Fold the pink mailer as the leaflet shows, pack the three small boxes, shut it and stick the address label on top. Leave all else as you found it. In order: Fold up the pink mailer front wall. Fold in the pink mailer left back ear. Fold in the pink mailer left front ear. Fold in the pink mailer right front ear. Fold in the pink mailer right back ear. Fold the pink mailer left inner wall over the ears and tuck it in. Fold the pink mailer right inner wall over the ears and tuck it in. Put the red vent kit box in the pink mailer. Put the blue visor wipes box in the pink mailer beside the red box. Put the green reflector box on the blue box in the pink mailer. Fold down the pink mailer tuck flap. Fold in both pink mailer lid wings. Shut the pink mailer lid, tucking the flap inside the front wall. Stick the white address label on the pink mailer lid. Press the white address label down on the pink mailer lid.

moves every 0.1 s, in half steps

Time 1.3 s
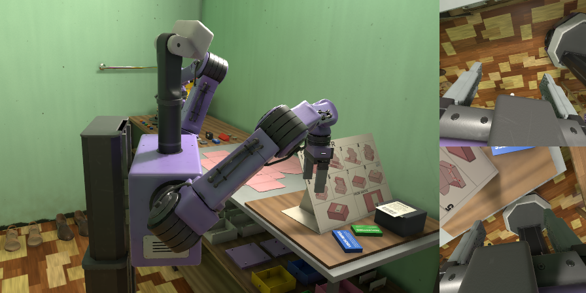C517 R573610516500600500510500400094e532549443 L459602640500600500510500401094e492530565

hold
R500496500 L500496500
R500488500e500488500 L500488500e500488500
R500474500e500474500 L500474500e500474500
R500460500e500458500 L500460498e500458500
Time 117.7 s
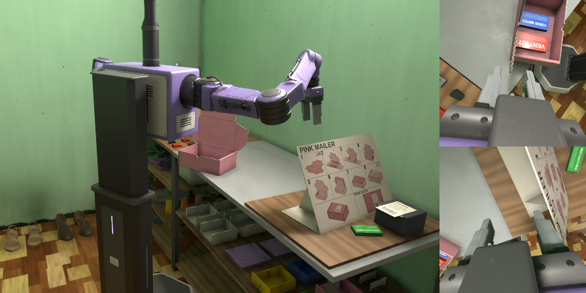C517 R589578589517599501528497404065e539551521 L461607728548582469446500416036e360548710

R601532378501518494500
R597542378501518494500
R591554379501516494500
R585564379502516496500
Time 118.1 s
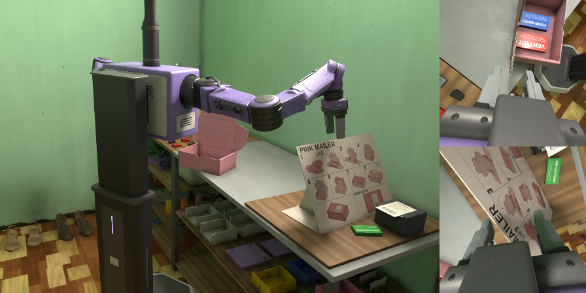C517 R605586568519598501518497402065e533555516 L461607728548582469446500416036e360548710

R579578382502516496500
R573590387504514496500
R564602396503514494500
R557612403501512494500e492536499
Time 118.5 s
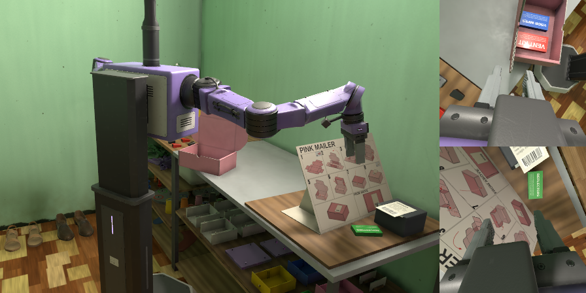C517 R618602549521598501509499400065e530560515 L461607728548582469446500416036e360548710

R548616414500512496500
R540618427502510496500
R532612442502508496500
R525604453502506496500
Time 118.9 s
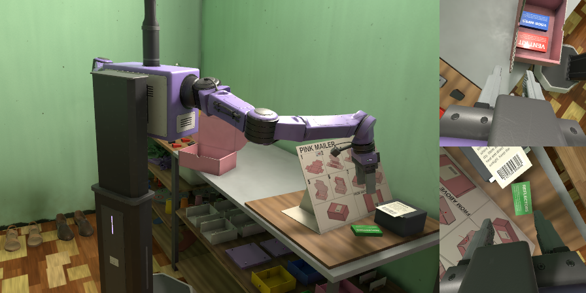C517 R625622536523597501503500400065e530564516 L461607728548582469446500416036e360548710

R518590466500504496500
R513580474500504498500e509518511
R510572481500504498500e509518511
R508566485e512516513
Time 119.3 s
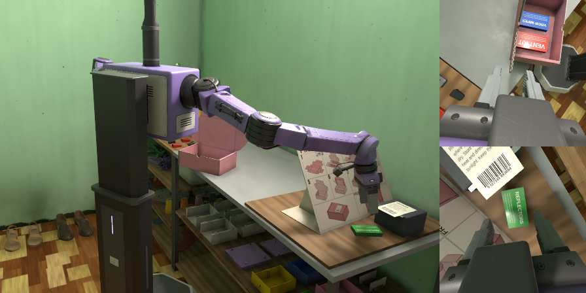C517 R627636532524597501500501400065e532567518 L461607728548582469446500416036e360548710

R507544489500502498500
R503522494
hold
hold
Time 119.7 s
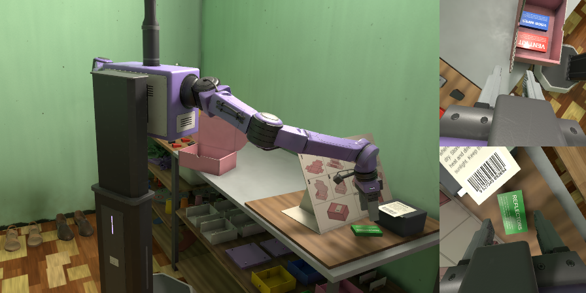C517 R628641531524597500500501400065e533568519 L461607728548582469446500416036e360548710

hold
R500532502
R500562502
R502574502
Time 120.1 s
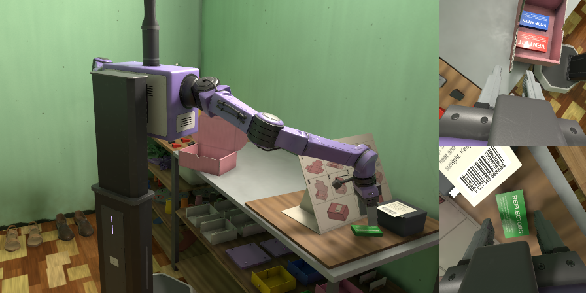C517 R628647531524597500500500400065e534569520 L461607728548582469446500416036e360548710

R502562502e516514516
R500546500e512516513
R500532500
R500518500
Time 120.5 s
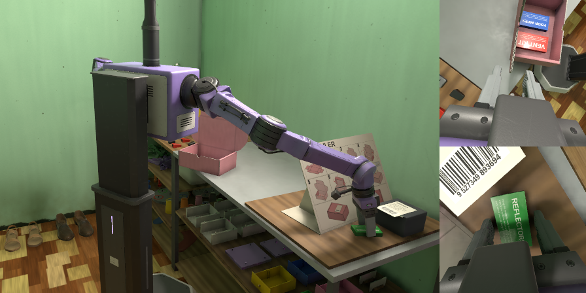C517 R628655531524597500500501400065e537571522 L461607728548582469446500416036e360548710

hold
hold
hold
R498498500500500500482
hold
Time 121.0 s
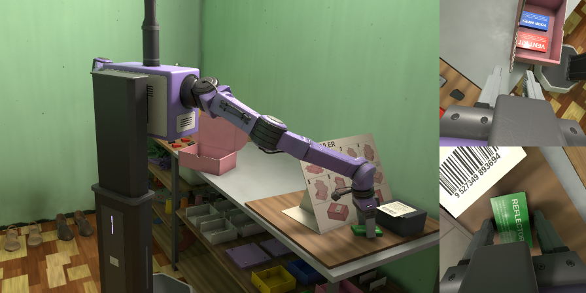C517 R628656531524597500500500400053e537571523 L461607728548582469446500416036e360548710

R500500500
hold
R500498500
R500494500
